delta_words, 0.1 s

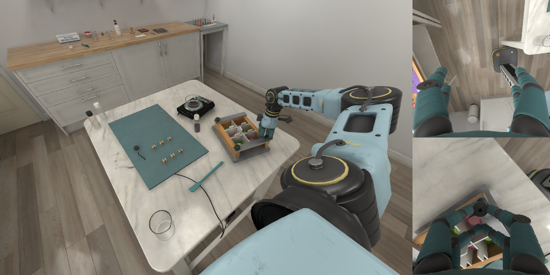R 276 562 559, 0 100 0, -18 0 -98, 19, tips 19 -19 130, 19 16 130, -19 5 127, -19 -5 127. L -480 179 -109, 0 100 0, 85 0 53, 112, tips 19 66 131, 19 -66 131, -19 -66 131, -19 66 131. Base. Head -43 46. Camera 654, 0 71 70, 100 0 0

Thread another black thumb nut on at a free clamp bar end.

R right 4 away 11 cw 37 close 15t500521491i499469482m500481488r500519488 L right 0
